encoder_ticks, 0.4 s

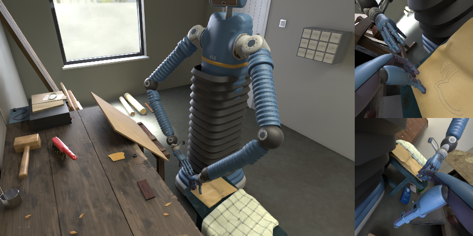R joints 39 30 -112 86 -17 -1 55, 316 10 390, -2 21 -98, 9 97 21, 116, tips 16 -20 141, 26 152 119, 4 172 118, -17 156 119. L joints 40 44 -110 86 93 -11 -65, 353 224 376, 0 4 -100, -2 100 4, 39, tips 15 -15 144, 23 -69 142, 6 -69 142, -10 -69 138. Torso joints 446. Camera 1142 1066 1569, -51 -71 -48, -81 58 1
2489,2389,769,3025,1852,2037,2669,116,16,-20,141,26,152,119,4,172,118,-17,156,119,2508,2553,795,3030,3105,1918,1304,39,15,-15,144,23,-69,142,6,-69,142,-10,-69,138,446

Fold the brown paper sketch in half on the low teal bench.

2489,2389,769,3025,1852,2037,2670,116,15,-20,142,26,152,120,4,172,118,-17,155,119,2506,2555,798,3026,3112,1911,1293,0,16,-40,145,22,-53,139,6,-58,140,-10,-58,138,446
